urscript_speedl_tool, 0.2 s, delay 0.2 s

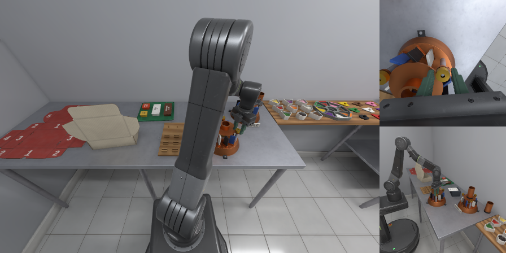R 258 506 531, 0 100 0, 52 0 -85, 34. Base. Head -6 42. Camera 646, 0 67 74, 100 0 0

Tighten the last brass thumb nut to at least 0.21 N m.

speedl(in_tool([0.000, 0.000, 0.000, 0.00, 0.00, 0.00]), a=5)
rq_move(207)
set_base([0.000, 0.000, 0.00])
set_head([0.00, 0.00])
